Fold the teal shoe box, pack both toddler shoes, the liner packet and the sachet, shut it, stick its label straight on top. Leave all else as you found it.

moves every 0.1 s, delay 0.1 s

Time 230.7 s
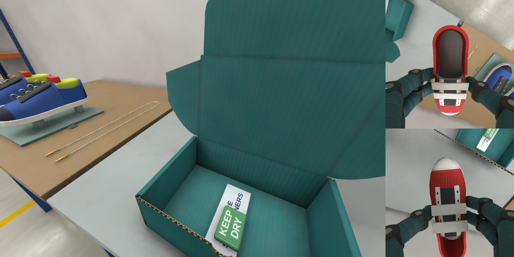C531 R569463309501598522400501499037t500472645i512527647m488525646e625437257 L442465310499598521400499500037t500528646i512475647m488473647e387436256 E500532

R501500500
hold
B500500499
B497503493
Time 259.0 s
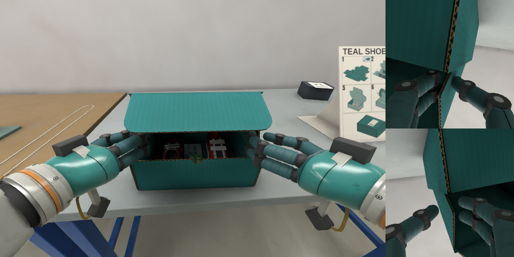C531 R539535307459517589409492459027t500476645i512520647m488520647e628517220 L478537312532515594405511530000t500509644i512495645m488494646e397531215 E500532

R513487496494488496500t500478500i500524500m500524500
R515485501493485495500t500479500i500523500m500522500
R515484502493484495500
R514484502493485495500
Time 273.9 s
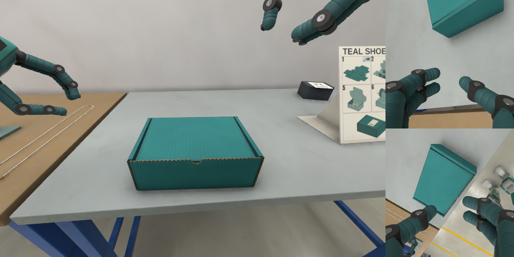C531 R538489310471595514556528422036t500473645i512526647m488526646e598400251 L435525324545578543480556420026t500522645i512479646m488479647e387514236 E500532

R506494502e509507501 L478495486515494498500
R500499501e505504501 L477492487516494498500
Re505504501 L477492486516494498500
L477493485516494498500
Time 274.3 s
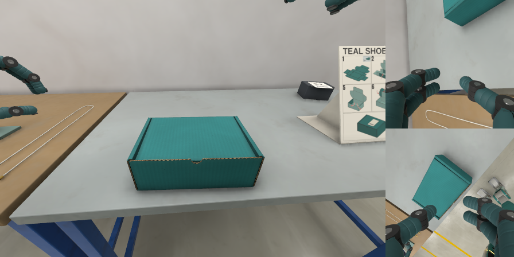C531 R543482311475596516562528427037t500473645i512526647m488527646e604402249 L424521318542563566489575435027t500522646i512479646m488479647e386520216 E500532

Re502504503 L477494486516493498500
L477494487516493498500
Re506506502 L479494488515494498500
L487496492509496499500
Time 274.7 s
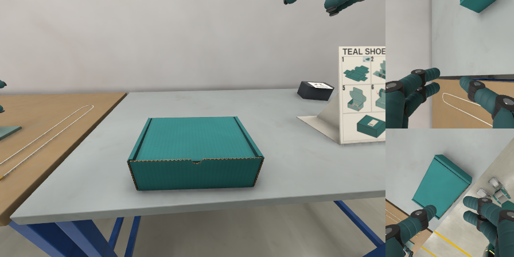C531 R543483311475596515562528427037t500473645i512526647m488527646e605404250 L413517312536544583497589454027t500522646i512479646m488479647e391527198 E500532

hold
L500500501
hold
hold
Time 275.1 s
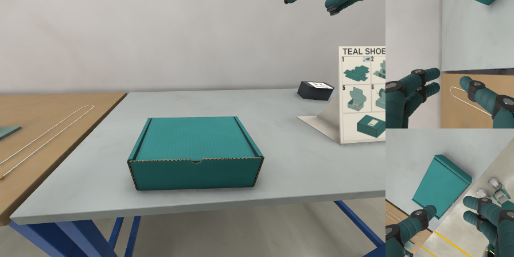C531 R543483311475596516562528427037t500473645i512526647m488527646e607405250 L410516310533537587499592461027t500522646i512479646m488479647e394529193 E500532

Le488489493
Le474474487
Le469466486
Le471464489
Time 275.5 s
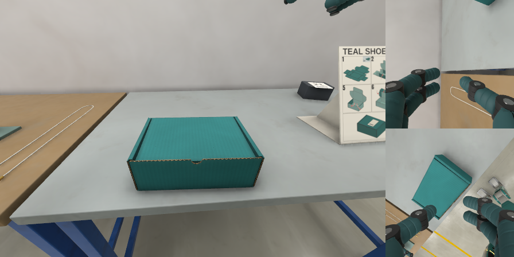C531 R543483311475596516562528427037t500473645i512526647m488527646e606405250 L410516310533537587499592461027t500522646i512479646m488479647e389524191 E500532

L501501500e473463492
L501501500500500499500e474459495
Le477459497
Le480460499
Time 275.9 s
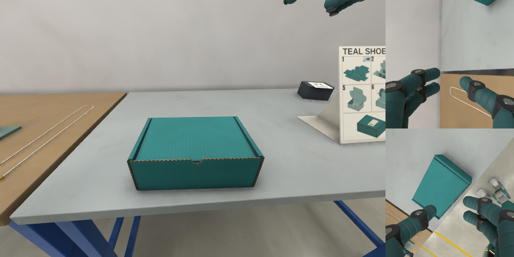C531 R543483311475596515562528427037t500473645i512526647m488527646e607405250 L410516310533537587500592461027t500522646i512479646m488479647e376507187 E500532

Le483461502
Le486463505
L500499501e489466506
Le492471508
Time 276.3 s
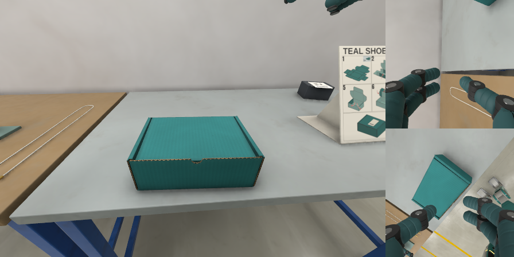C531 R543482311475596516562528427037t500473645i512526647m488527646e607405250 L409516310533536587500592462027t500522646i512479646m488479647e369489188 E500532

hold
hold
hold
hold
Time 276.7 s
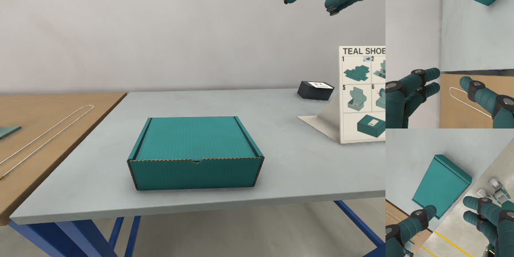C531 R543482311475596515562528427037t500473645i512526647m488527646e607405250 L409516310533536587500592462027t500522646i512479646m488479647e367482189 E500532

L501500500
B501499500
B504498495
B510495485
